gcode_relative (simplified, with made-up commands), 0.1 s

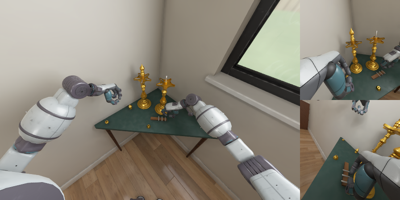R 631 -89 72, -5 15 -99, 21 97 14, 3, tips 24 41 133, 27 74 135, 9 54 93. L 560 249 302, -3 -37 -93, -100 9 -1, 0, tips 24 -46 133, 27 -71 135, 9 -55 93. Base. Head 6 48. Camera 135 8 804, 67 7 -74, 10 -100 0

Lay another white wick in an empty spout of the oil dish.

T1 G91 G1 X3.7 Y3.7 Z-9.2 A0.0 B-0.5 C2.1 S3.3
